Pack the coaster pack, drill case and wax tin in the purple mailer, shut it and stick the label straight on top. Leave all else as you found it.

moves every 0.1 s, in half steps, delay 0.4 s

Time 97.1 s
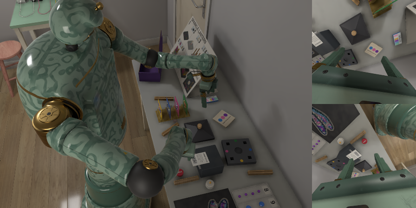C548 R508744399505597526402500519061e481653328 L551750485511599491548502588110e479707516

R500502506 L533492512498512494500
R500500502 L516496505500506496500
L506498502
R498498500
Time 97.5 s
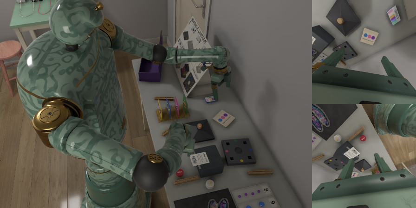C548 R509746404505597525402500519061e484655333 L569747491517597484566501575110e489698513

hold
hold
hold
R500506500e500510498 L500506500e500510498
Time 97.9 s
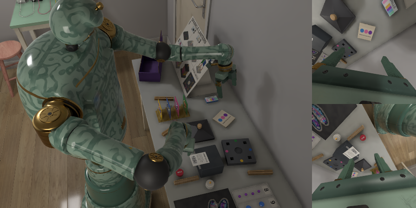C548 R509747405505597526402500519061e484656333 L574747493518597482570500571110e492695512

R500518500e500530494 L500518500e500522498
R498532500e497548490 L498532500e500536500
R498542500e499558492 L500542500e500544502
R500550500e499564492 L500552500e500548502
R500548500e502560494 L500548500e500548502
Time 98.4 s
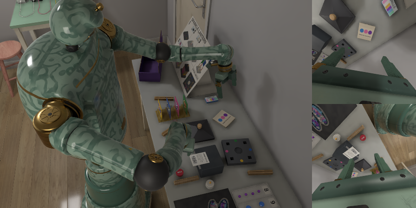C548 R509748405505597526402500519061e484656333 L574748493518597482570500571110e492696512

R500542500e502554494 L500540500e500546504
R498540500500500502500e504550494 L498538500e500546506
R498540500e504550494 L498540500e500546506
R500540500e504550494 L500540500e502546504
